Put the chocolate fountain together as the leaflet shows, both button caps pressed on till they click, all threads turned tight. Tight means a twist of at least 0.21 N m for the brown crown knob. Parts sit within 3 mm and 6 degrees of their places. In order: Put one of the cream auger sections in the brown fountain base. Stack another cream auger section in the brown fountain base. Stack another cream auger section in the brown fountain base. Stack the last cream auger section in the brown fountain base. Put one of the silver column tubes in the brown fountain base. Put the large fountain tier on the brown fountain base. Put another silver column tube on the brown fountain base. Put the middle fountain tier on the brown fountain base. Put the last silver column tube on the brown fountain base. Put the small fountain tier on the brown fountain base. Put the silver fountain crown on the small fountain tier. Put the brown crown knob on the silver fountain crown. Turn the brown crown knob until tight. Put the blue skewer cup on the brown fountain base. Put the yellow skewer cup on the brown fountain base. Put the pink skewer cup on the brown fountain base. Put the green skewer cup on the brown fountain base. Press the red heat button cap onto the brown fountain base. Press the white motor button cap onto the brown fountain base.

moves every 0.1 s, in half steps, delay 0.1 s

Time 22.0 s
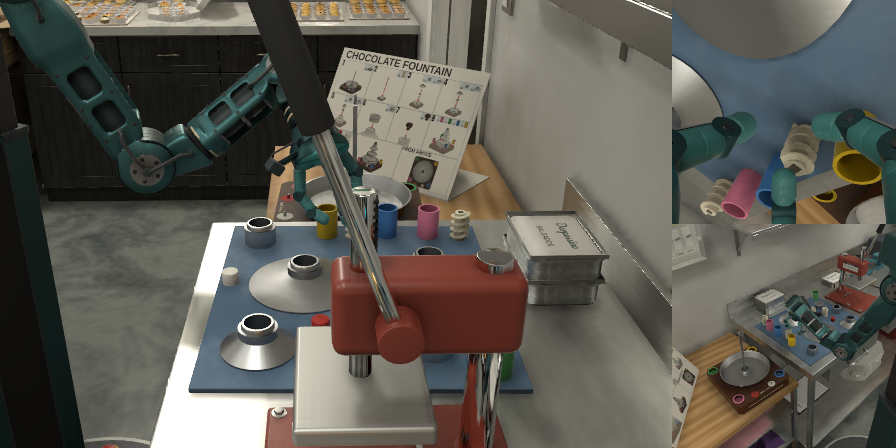C525 R501627526532594492476516596044t500469653i526515653m474515652e423606531

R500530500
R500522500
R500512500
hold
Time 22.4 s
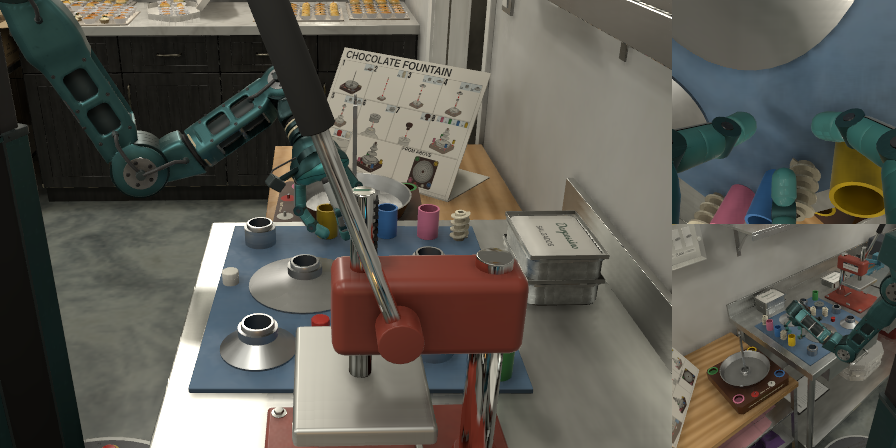C525 R502632526532594492477516596044t500469653i526515653m474515652e421607531

hold
R500484500
R500468500
R500454500
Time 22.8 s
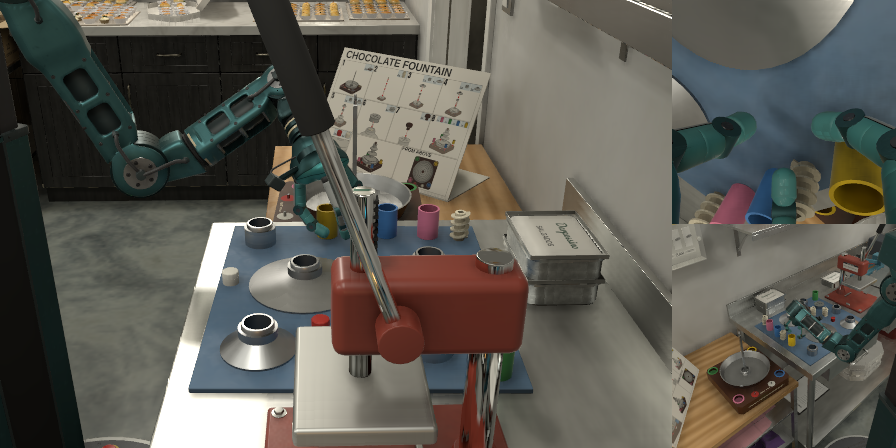C525 R502630526532594492477516596044t500469653i526515653m474515652e422607531

R497452500500500503500
R500464500
R500484500
R500496500
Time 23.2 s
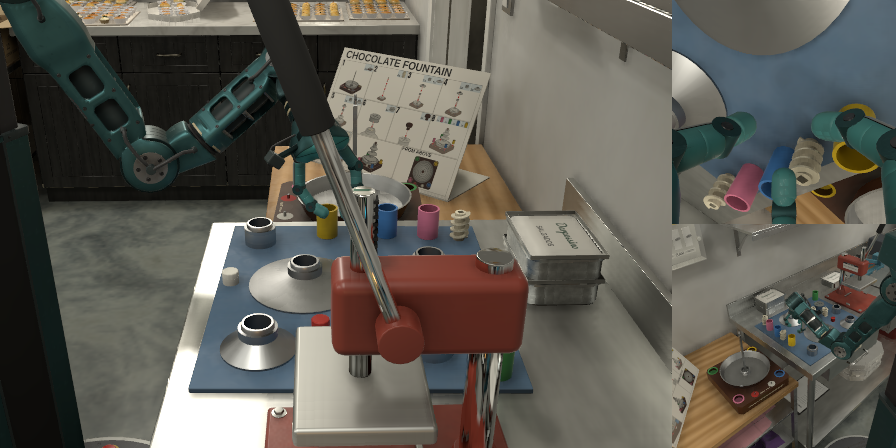C525 R501623526531595492476516596044t500469653i526515653m474515652e425605532

R500498500
hold
hold
R512494513500504500500
R523490528500512500500
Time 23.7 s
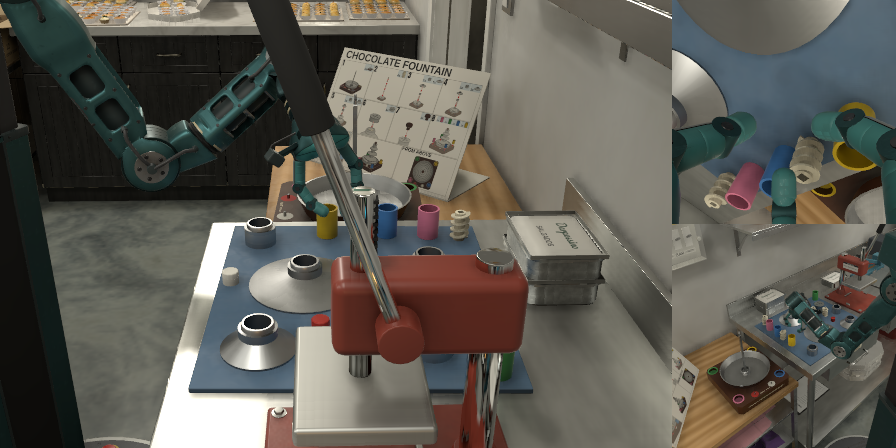C525 R501622526531595492477516596044t500469653i526515653m474515652e425605532

R533492547500522500500
R536500557500528500500
R530506554500526500500
R517508541500520500500
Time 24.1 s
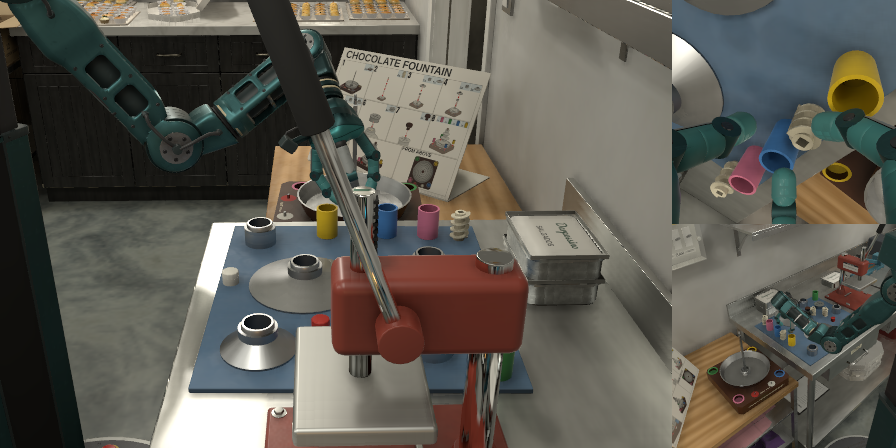C525 R508621536530595487492516598044t500469653i526515653m474515652e433599538

R506506521500512500500
R502502507
hold
hold
